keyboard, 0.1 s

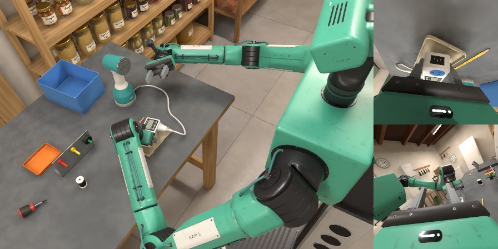R -159 812 852, -11 -26 -96, -94 34 1, 52. L -205 971 688, 16 87 47, -95 1 31, 58. Base. Camera 1863, -4 79 61, 100 5 0

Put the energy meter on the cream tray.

L> f6 w1 x10
